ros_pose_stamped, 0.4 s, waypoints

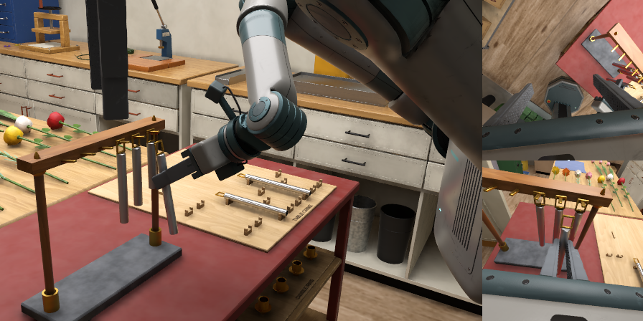R 617 -63 201, 73 -38 -57, -45 -89 1, 14. L 620 207 417, 0 0 -100, 42 -91 0, 128. Base. Camera 431 755 550, 6 -94 -35, -100 -8 5
right_pose: {position: {x: 0.6168, y: -0.0628, z: 0.2010}, orientation: {x: 0.861, y: -0.205, z: 0.452, w: 0.112}}
right_gripper: {position: 0.0144}
left_pose: {position: {x: 0.6203, y: 0.2067, z: 0.4174}, orientation: {x: 0.976, y: 0.216, z: -0.001, w: 0.002}}
left_gripper: {position: 0.1280}
base: {forward: 0.0000, left: 0.0000, turn_left: 0.000}

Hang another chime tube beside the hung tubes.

right_pose: {position: {x: 0.6677, y: 0.0101, z: 0.2183}, orientation: {x: 0.818, y: -0.191, z: 0.528, w: 0.125}}
right_gripper: {position: 0.0004}
left_pose: {position: {x: 0.6197, y: 0.2078, z: 0.4177}, orientation: {x: 0.976, y: 0.216, z: -0.001, w: 0.003}}
